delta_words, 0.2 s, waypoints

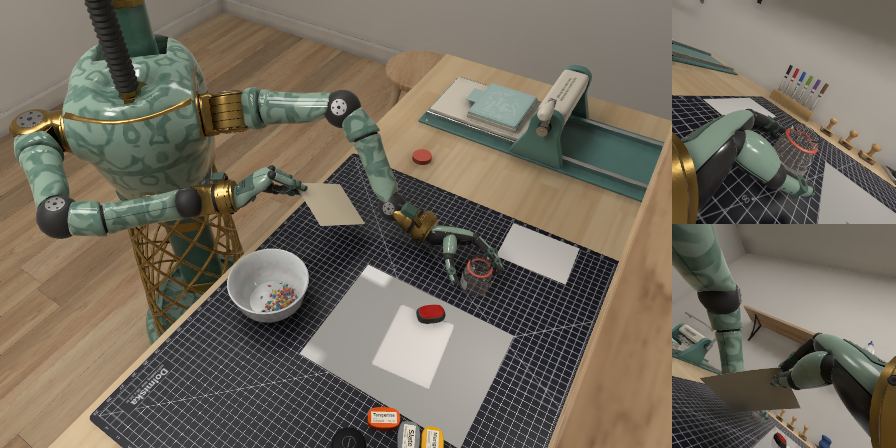R -75 656 700, 88 46 11, 47 -88 -9, 0, tips 13 36 105, 15 45 106, 5 38 53. L 244 755 582, 29 28 -92, -96 1 -30, 75, tips 12 4 104, 17 -83 105, 3 -83 105. Camera 1549, -1 73 68, 100 1 0

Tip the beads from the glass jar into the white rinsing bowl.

R right 8 down 22 away 9 ccw 1 tipright 1 open 1t501509497i501490497m500500500 L left 7 up 15 away 19 tipaway 0 open 1t500500500i500500500m500500501
